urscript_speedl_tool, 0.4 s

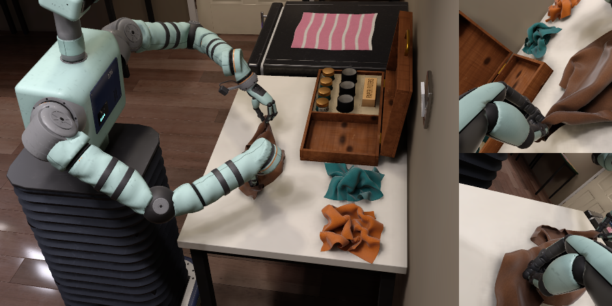R -38 1076 1192, 0 100 0, -23 0 97, 0, tips 12 44 100, 19 42 103, 4 43 103. L 7 1016 1419, 0 100 0, -89 0 45, 0, tips 13 -35 103, 16 -47 105, 4 -46 104. Base. Camera 1087, -6 62 78, 100 10 0

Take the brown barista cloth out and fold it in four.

speedl(in_tool([0.000, -0.002, -0.008, 0.00, 0.00, 0.00]), a=5) # right
rq_move(255) # right
set_thumb([0.000, 0.009, 0.000]) # right
set_index([-0.001, -0.010, -0.002]) # right
set_middle([-0.001, -0.014, 0.000]) # right
speedl(in_tool([0.000, -0.001, -0.004, 0.00, 0.00, 0.00]), a=5) # left
rq_move(255) # left
set_thumb([0.000, 0.000, 0.000]) # left
set_index([0.000, 0.000, 0.000]) # left
set_middle([0.000, 0.000, 0.000]) # left
set_base([0.000, 0.000, 0.000])
